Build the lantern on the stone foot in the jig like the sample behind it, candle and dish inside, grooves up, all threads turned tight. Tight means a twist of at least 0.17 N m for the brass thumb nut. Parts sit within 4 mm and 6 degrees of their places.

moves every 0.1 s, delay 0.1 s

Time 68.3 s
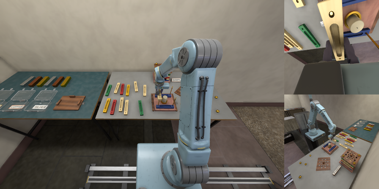C549 R526641379499600502600501501027e539534319

R499519500498500499500
R500528500499500499500
R500534500
R500536500
R500533500
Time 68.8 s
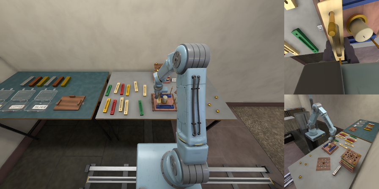C549 R526658379500600500600500501027e537542328

R500527500
R500517500
R500508500500500499510
R499502500500500499506
R498500500500500500500
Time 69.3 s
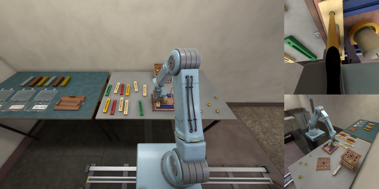C549 R526664379500600500600500501033e536547333

R499500500
hold
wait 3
R500495500
R500487500
R499472502
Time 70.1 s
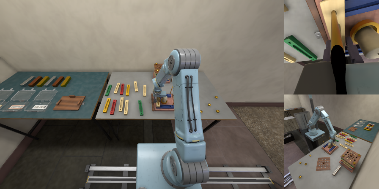C549 R526663379500600500600500501033e536545331

R496459505
R490451512e502482480
R483452520
R477465528
R472482533500501500500
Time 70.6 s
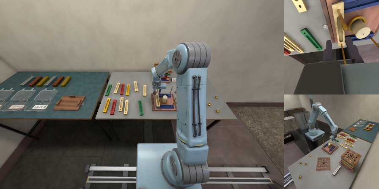C549 R520640385500600500600500501033e535539324

R470507536
R471527535
R472540534
R473543532
R477538527
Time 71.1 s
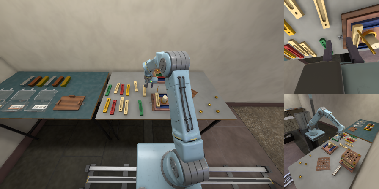C549 R505649404500600500600500500033e525557340

R481531521
R489519513500501500500
R495509507
hold
R500501500
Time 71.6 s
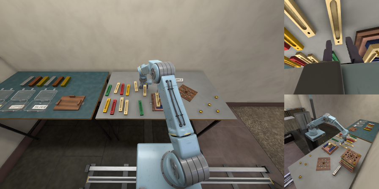C549 R498660412500600500600500499033e521568346

hold
hold
R500504502
R500509505
R501517509500501500500
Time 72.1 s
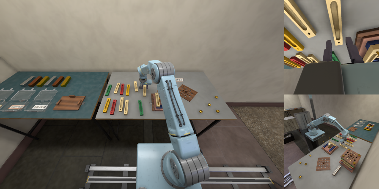C549 R498661412500600500600500499033e520570347

R501522511
R501524509
R501522505
R501515502
R500509501501501500487
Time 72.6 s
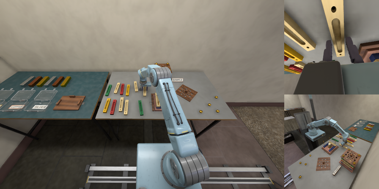C549 R498673416500600499600500498033e520580351

R501504500
hold
R502500500
R501500500
hold
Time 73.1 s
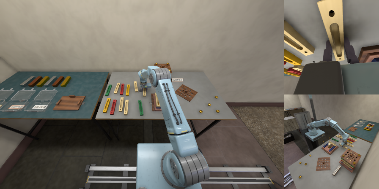C549 R499674416500600500600500497027e520580351

R499500500500500501490
hold
R500500500
hold
hold
R500495500
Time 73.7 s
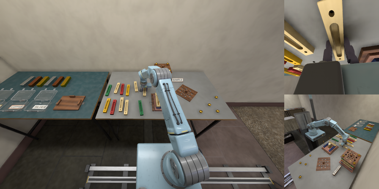C549 R499674416500600500600501497027e520580351

R500487500
R501471499
R504457498
R511450492
R520451486499499499500
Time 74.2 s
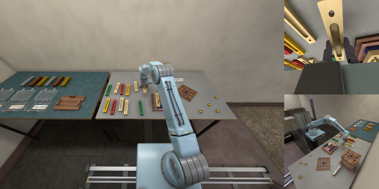C549 R501657415499600501600501497027e523568346

R530453480
R536456476
R539461473
R541467471500499500500
R545478468
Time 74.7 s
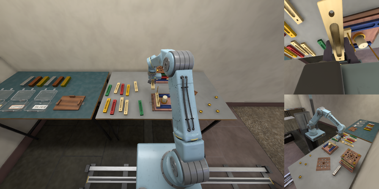C549 R522634400500600501600500499027e534545331

R548489466
R551497465500499500500
R551500465
R551501464
R549501466500499500500
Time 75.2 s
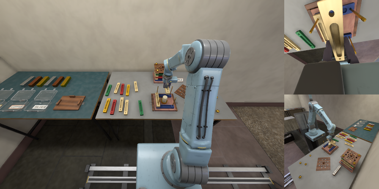C549 R547633383500600501600500499027e548533317

R542501471
R533501477
R520501486
R509500494
R503500498
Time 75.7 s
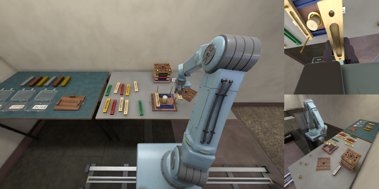C549 R562633373500600501600500500027e555529311

hold
hold
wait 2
R494500507501500501500
R488500513503500502500
R487501514503500503500
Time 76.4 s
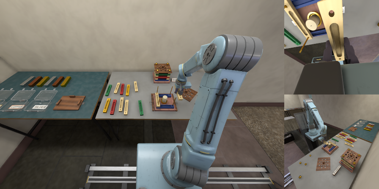C549 R560633375498600502600502500027e555530312

R490501511502499503500
R494504508
R498507503501500500500
R500508500
R500508499
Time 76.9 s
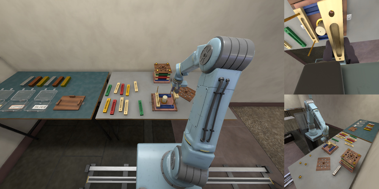C549 R557635379496600505600504501027e555532314

R500508500
R500508500
R500508500499500499500
R500507500498500498500
R500504500498500498500
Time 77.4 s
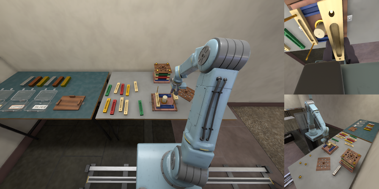C549 R557640378497600503600503501027e554534317

hold
hold
hold
R500503500499500499500
R500508500
R500519501499500499500
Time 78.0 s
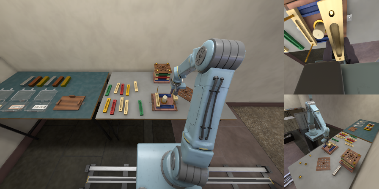C549 R557642379499600502600501501027e554535319

R500528500499500499500
R500534500499500499500
R500536499
R500533500
R500528500
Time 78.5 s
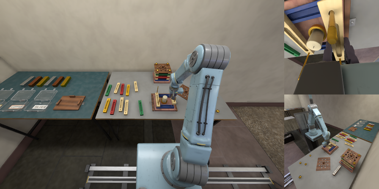C549 R557659379500600500600500501027e554544329

R500517500
R500508499500500500510
R499502500500500500506
R498501500
hold
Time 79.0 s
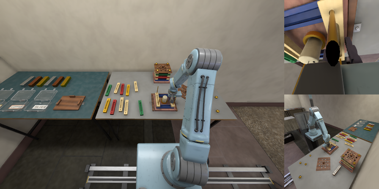C549 R557664379500600500600500501033e554547332

hold
hold
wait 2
R500495500
R500489500
R500479500
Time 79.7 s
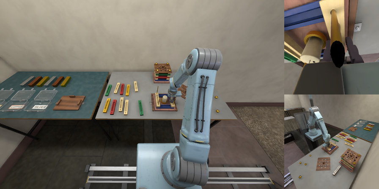C549 R557661379500600500600500501033e554545331

R500470500e502483483
R500467500
R500473500
R500483500
R500492500
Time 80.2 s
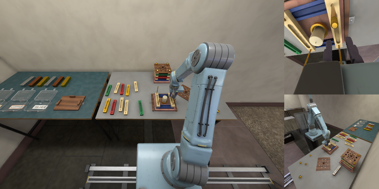C549 R557648378500600500600500501033e554538323

hold
hold
hold
hold
B500506500
B500517500
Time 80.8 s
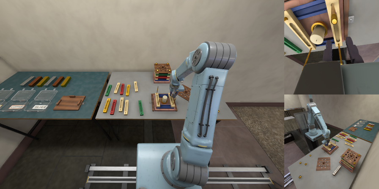C549 R556648379500600500600500501033e553538323

B500530500
B500542500
B501551500
B501558500
B500562500
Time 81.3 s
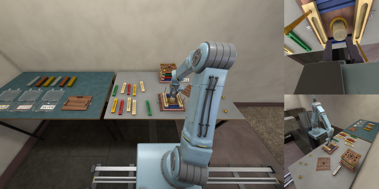C549 R557648378500600500600500501033e554538322

R500499500 B500562500
B501559500
R501500500 B501555500
B500548500
B500539500
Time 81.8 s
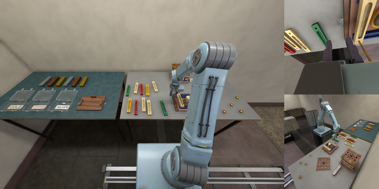C549 R557648379500600500600500501033e554538323

B500528500
B500515500
hold
hold
hold
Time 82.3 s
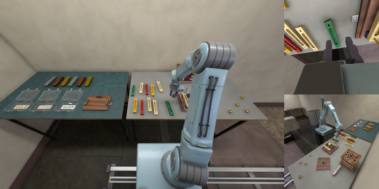C549 R557648379500600500600500501033e554538322

hold
hold
R496501503
R491502507
R480505515
R470508522
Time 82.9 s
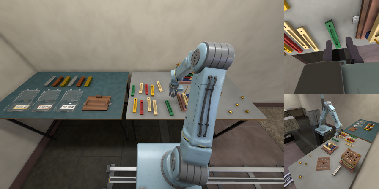C549 R554648381500600500600500501033e551539325

R461510528500499500500
R457511531
R456511532
R457511532500499500500
R456510532
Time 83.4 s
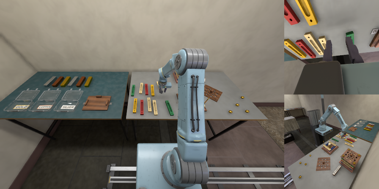C549 R530654398500600500600500502033e539551337

R456511531
R457511531
R459510530
R465509526
R473507520500499500500
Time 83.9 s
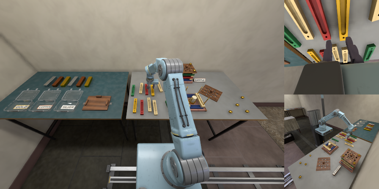C549 R507660414500600500600500503033e525568346

R484504512
R492502506
hold
hold
hold
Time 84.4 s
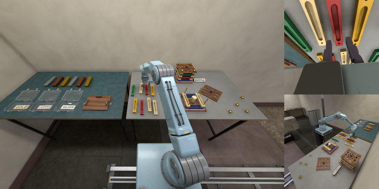C549 R503661418500600500600500504033e522573348

hold
R500503502
R500508504
R501517506501501500500
R501523508501501501500
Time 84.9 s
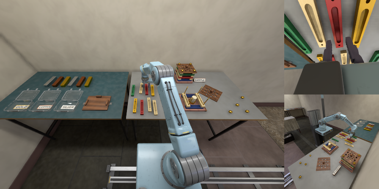C549 R503664419500600500600500503033e522576350

R501524507
R501521504
R500514502
R500508501500500500487
R501504500
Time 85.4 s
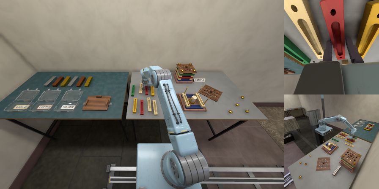C549 R503674421499600500600501503031e522583352

R502501500
hold
hold
hold
R500496500500500500490
R500488500
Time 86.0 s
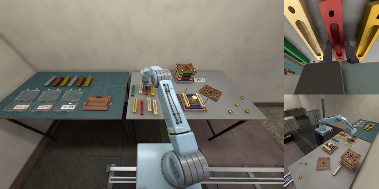C549 R503674421500600500600500503027e522583352

R501473499500501500500
R504461499500502500500
R514458496500507500500
R526464492500512500500
R539472488500518500500
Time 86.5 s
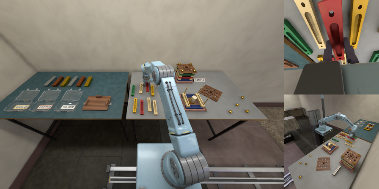C549 R508657420499600501600501495027e526569347

R548479485499523500500
R554482484499526499500
R554483484500527499500
R553484484500526500500
R555484484500526500500
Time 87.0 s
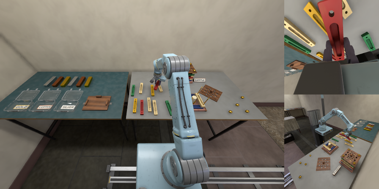C549 R537645411500600501585501448027e537555340

R555483484500527500500
R554483484500526500500
R554484484499526500500
R555485483499527500500
R555487484500527500500
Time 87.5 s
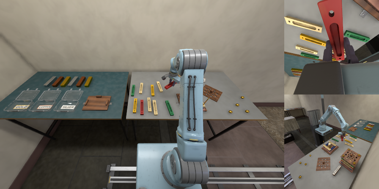C549 R567637402500600501549501413027e548547333

R556489483500526499500
R555493483500526500500
R553496484500525500500
R545499487500519500500
R535500490500512500500
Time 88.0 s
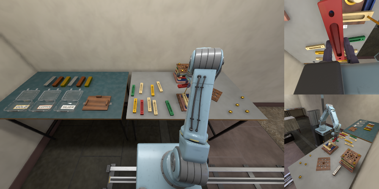C549 R594633394500600501509501400027e558546331

R522500493500506499500
R510500497500502499500
R503500499
hold
R500500500
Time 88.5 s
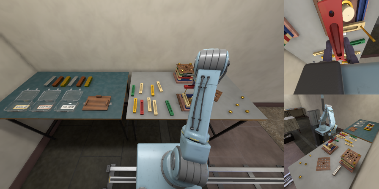C549 R602633392501600501500501400027e561547331

hold
hold
hold
R507499506501500499500
R514499511502500498500
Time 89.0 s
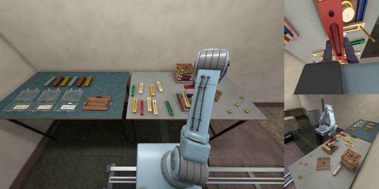C549 R604633394502600502500502400027e561547331

R516500512503500498500
R512501510503500498500
R507503506
R503507502
R501507500
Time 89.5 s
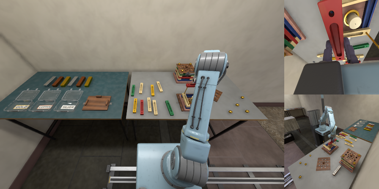C549 R608634397504600505500505400027e564551333

R500508500
R499509500
R499509500
R500508500499500501500
R500507500498500502500
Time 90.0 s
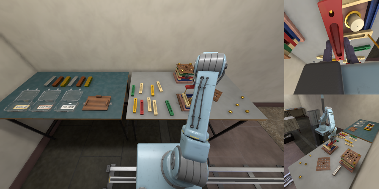C549 R608639397503600504500504400027e565552335

R500504500
hold
hold
R500504500499500501500
R500510500498500502500
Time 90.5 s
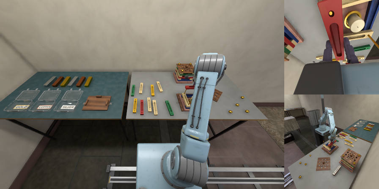C549 R608641397501600502500502400027e566554336

R501522500
R500533500499500501500
R500537500
R500533500
R500521500
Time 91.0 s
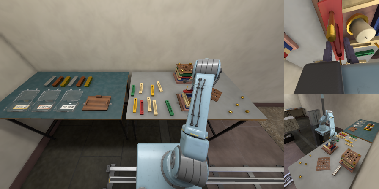C549 R608656397500600501500501400027e568562341

R500510500500500500510
R500503501500500500506
hold
R500500501
R500500501
